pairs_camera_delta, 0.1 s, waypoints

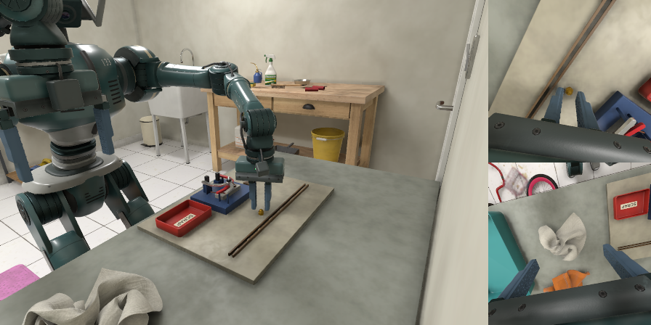R -257 -6 438, 3 93 37, 56 -32 77, 110. L 41 104 741, 3 93 37, -98 -5 21, 22. Base. Camera 413, -3 -93 -37

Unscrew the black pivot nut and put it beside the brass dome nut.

R: position x=+0 y=+0 z=+0 | L: position x=-10 y=-31 z=-2 rotation rx=+0.7 ry=+19.0 rz=+7.6 | base forward=+0 left=+0 turn_left=+0.0
